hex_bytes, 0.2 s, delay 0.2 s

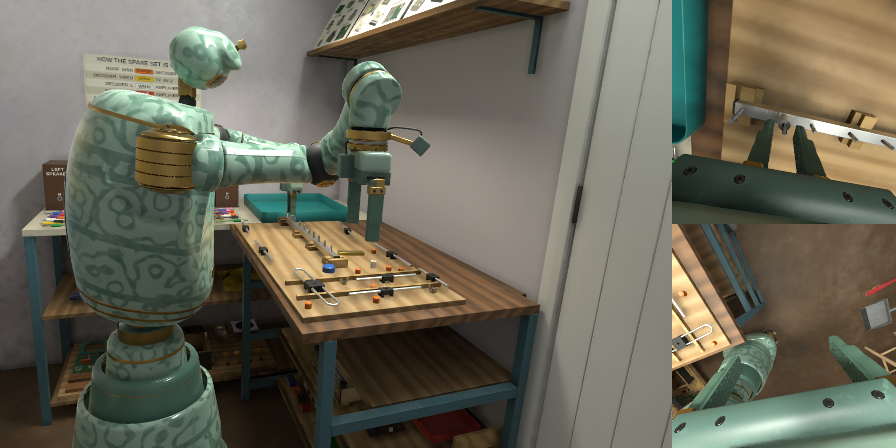R 53 169 733, 0 100 0, 21 0 -98, 110. L -149 355 1706, 0 100 0, 38 0 -93, 25. Base. Camera 440, 1 23 97, 100 -6 0

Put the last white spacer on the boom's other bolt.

8008008008008008000008859FE79580080280DB93800800800
